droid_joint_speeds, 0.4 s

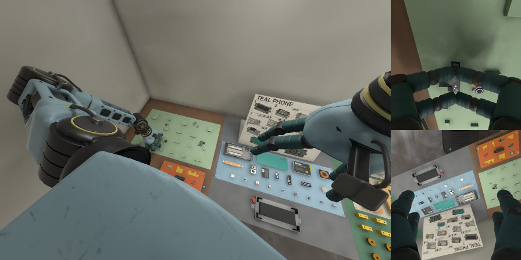R joints 120 31 -79 121 127 -98 5, 280 -54 488, 0 0 -100, 0 100 0, 112, tips 19 -66 131, 19 66 131, -19 66 131, -19 -66 131. L joints 40 90 -101 102 -96 26 32, 252 436 13, 6 -16 -99, 94 35 0, 0, tips 19 7 108, 19 -9 110, -19 -6 107, -19 6 107. Torso joints 884. Base. Camera 109 44 718, 43 32 -84, 60 -80 0

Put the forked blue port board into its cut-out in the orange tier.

[0.00, 0.00, 0.00, 0.00, 0.00, 0.00, 0.00, 0.00, 0.000, 0.000, 0.000, 0.000, 0.000, 0.000, 0.000, 0.000, 0.000, 0.000, 0.000, 0.000, 0.04, -0.05, 0.08, 0.17, -0.17, 0.29, -0.58, 1.00, 0.000, 0.000, 0.000, 0.000, 0.000, 0.000, 0.000, 0.000, 0.000, 0.000, 0.000, 0.000, 0.000, 0.000, 0.000, 0.000]
